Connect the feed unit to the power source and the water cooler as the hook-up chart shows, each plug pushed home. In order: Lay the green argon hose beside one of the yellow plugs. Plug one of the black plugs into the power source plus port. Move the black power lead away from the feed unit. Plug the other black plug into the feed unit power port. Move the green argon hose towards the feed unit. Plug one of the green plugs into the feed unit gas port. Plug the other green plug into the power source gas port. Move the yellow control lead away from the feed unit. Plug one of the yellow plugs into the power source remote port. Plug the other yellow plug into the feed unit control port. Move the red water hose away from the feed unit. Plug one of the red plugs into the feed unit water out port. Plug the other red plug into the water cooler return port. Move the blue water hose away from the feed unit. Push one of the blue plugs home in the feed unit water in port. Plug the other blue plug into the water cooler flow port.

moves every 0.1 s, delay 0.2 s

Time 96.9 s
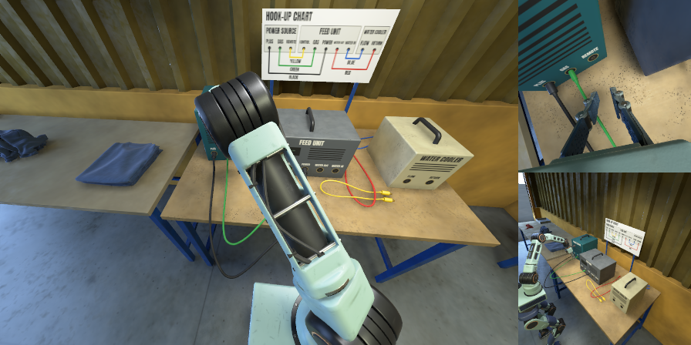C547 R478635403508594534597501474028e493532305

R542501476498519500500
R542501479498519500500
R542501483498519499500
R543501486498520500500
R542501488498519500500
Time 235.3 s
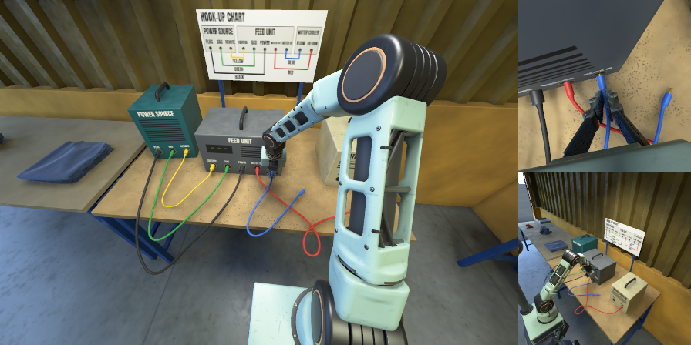C546 R518648389503596529600499490007e543522312

R500501504505500500521
R500501503
hold
hold
hold
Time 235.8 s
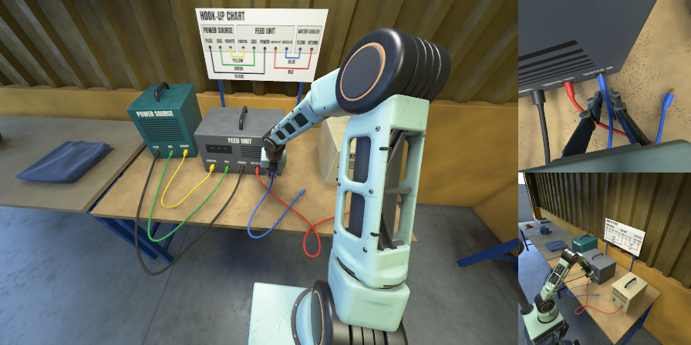C547 R517648388503595532600500490022e541521309

hold
hold
hold
R501499498
R502498494500500500504
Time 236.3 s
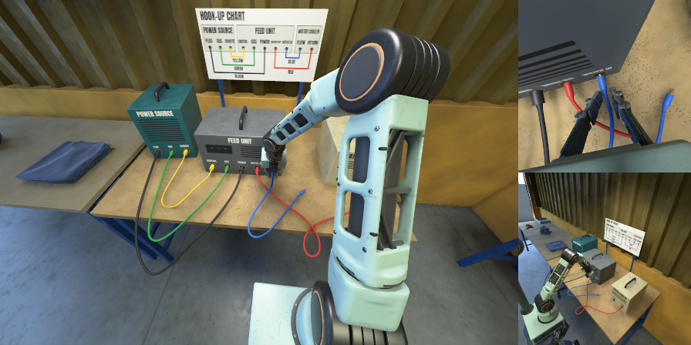C547 R518649388503595532600500490027e541521309

R502499494500500500500
hold
R500500500
hold
hold
R500501507505500500500
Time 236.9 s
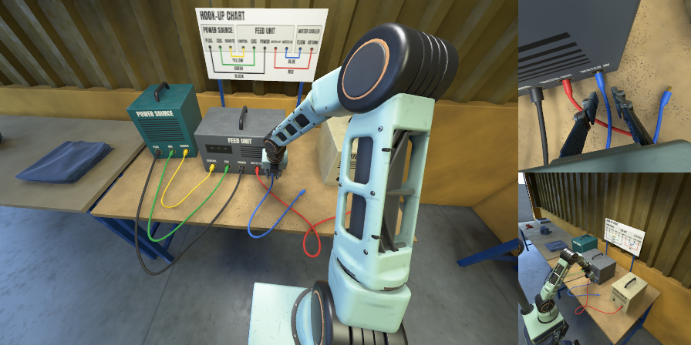C547 R518648386503595533600500490033e541519307

R500502514509501499500
R499503516
R500503515502500500500
R502502510
hold
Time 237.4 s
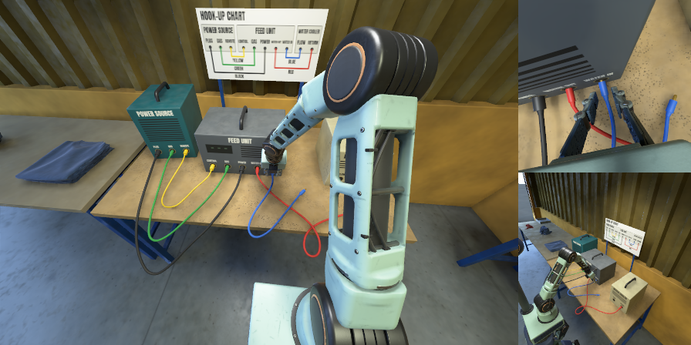C547 R518649391504592540599500490033e536520308

hold
R500500500500500500467
R500500500
hold
hold
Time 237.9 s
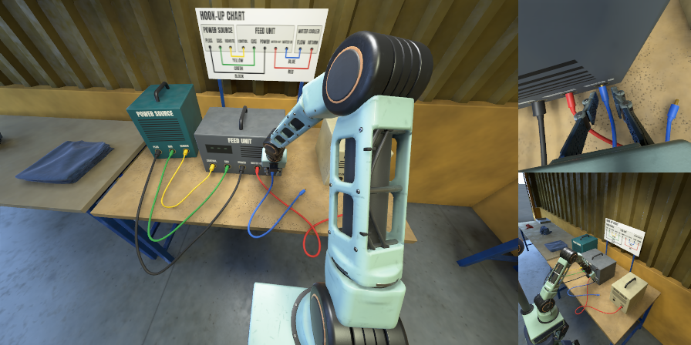C547 R519649393504591540599500490029e536521309

hold
hold
hold
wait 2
R500500503
R500500506
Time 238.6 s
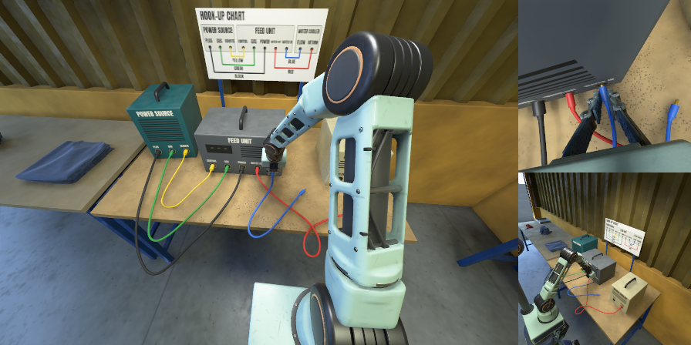C547 R518649393504591540599500489015e536521309

R500500509
R501500512
R501500515
R501500517
hold
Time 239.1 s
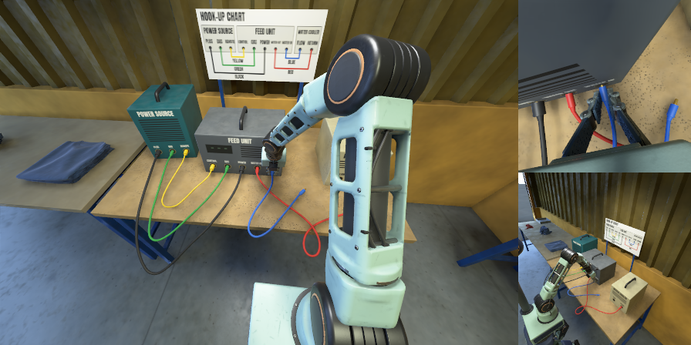C547 R519649395505592539599500489015e537522311

hold
hold
R500500506
R500500500503499500513
R500500499
R500500500501500500500
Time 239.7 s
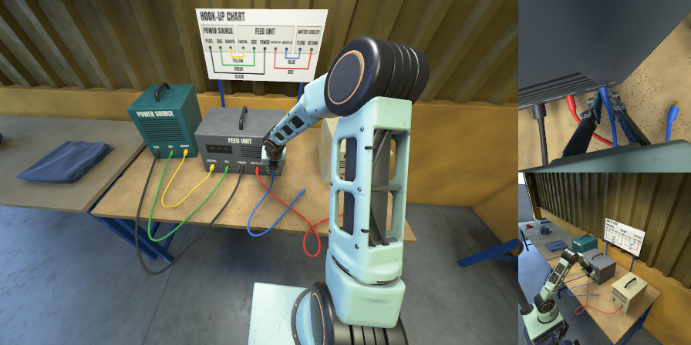C547 R519649395504592539599500489015e538522311

hold
R500498499
R500491493
R501483487500502500500
R507479481499507500500
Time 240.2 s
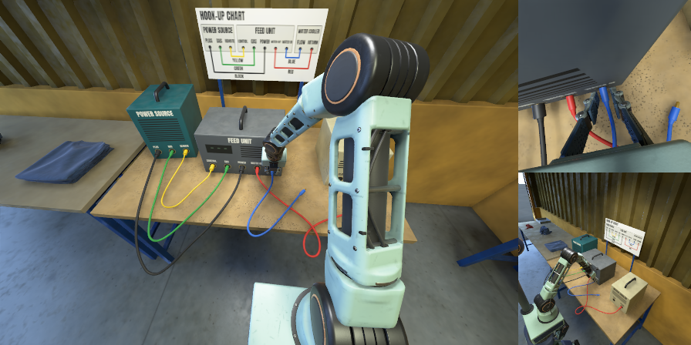C547 R519649394504591540599500490028e536521310

R514479477499513500500
R522486478499516500500
R527493480499517500500
R529499483498518500500
R529502486498518500500e503497496
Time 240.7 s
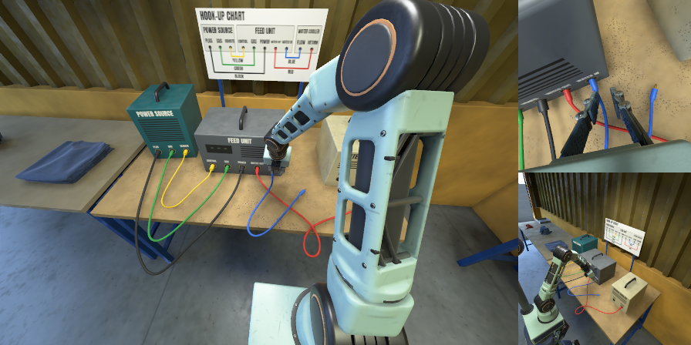C547 R524639384511592539596500474028e536513298

R530505487499518500500e503499499
R531507488499518500500
R531509487499517500500
R531512487499516500500
R525516489499511500500
